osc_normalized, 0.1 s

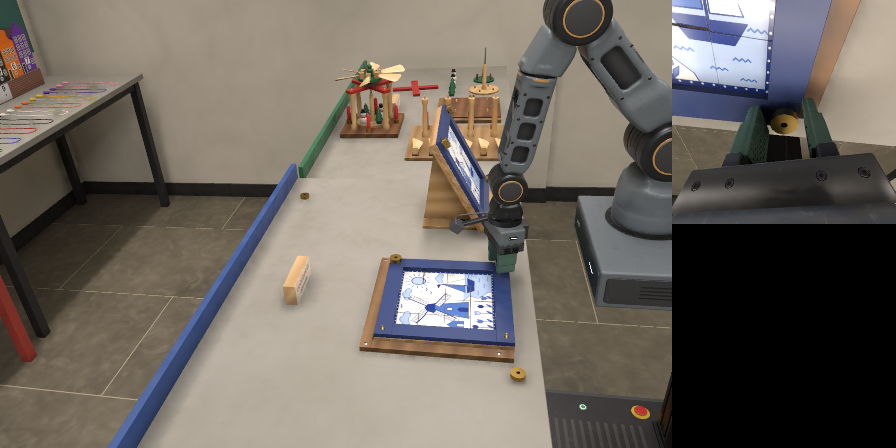R 343 33 42, 1 0 -100, 33 -94 1, 38. Base. Camera 412 1129 775, 22 -84 -50, -97 -21 -9

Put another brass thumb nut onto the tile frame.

[0.001, 0.000, 0.080, 0.000, 0.000, 0.000, 0.18, 0.000, 0.000, 0.000]
